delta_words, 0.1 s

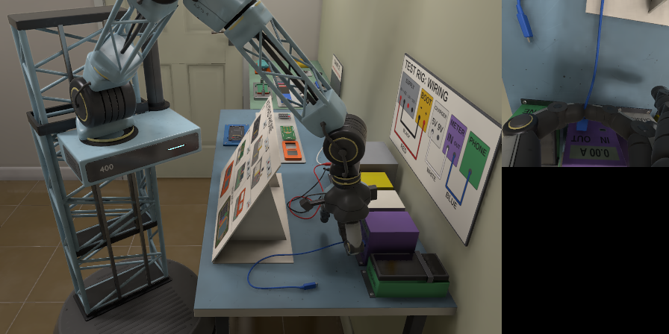R 229 635 771, 14 99 5, -8 -3 100, 0, tips 0 -13 158, 30 105 171, 0 7 160, -30 108 170. Base. Camera 683, 0 49 87, 100 -1 0

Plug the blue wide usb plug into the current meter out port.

R right 13 down 1 away 1 tipaway 0t500504498i500505497m500494497r500507495 B500500500
